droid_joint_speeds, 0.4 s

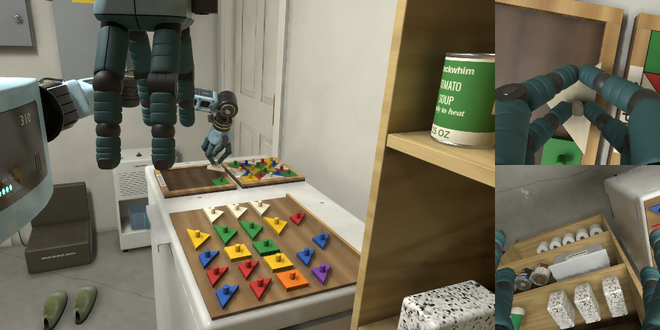R joints -17 137 46 90 137 -105 -57, 406 -266 399, 0 0 -100, 0 100 0, 112, tips 19 -66 131, 19 66 131, -19 66 131, -19 -66 131. L joints 106 77 -120 68 -105 87 21, 403 661 75, -21 37 -91, 87 49 0, 0, tips 19 8 131, 19 -6 130, -19 -11 131, -19 13 132. Torso joints 681. Base. Camera 474 -575 473, 4 95 -32, 100 -3 2

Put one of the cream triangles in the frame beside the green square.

[0.00, 0.00, 0.00, 0.00, 0.00, 0.00, 0.00, 0.00, 0.000, 0.000, 0.000, 0.000, 0.000, 0.000, 0.000, 0.000, 0.000, 0.000, 0.000, 0.000, -0.12, -0.03, -0.02, -0.05, 0.04, -0.13, 0.02, 1.00, 0.000, 0.000, 0.000, 0.000, 0.000, 0.000, 0.000, 0.000, 0.000, 0.000, 0.000, 0.000, 0.000, 0.000, 0.000, 0.000]
